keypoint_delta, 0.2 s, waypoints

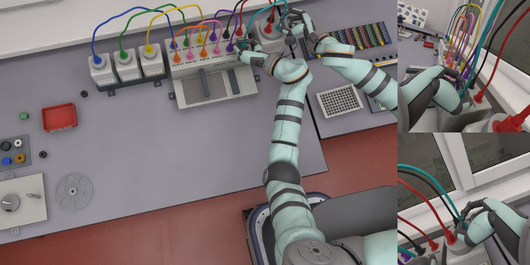R 234 910 568, -86 44 26, 30 3 95, 0, tips 18 33 89, 20 47 91, 5 37 53. L 136 958 537, -18 43 88, 98 -3 21, 0, tips 17 -32 89, 18 -46 91, 5 -38 52. Base. Camera 1801, 0 97 26, 100 0 0

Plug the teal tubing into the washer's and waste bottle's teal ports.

R500505501500500501500500501t498509496i497491495m500500500 L499504501500502500500502500t499492497i499509495m500500500 B500500500
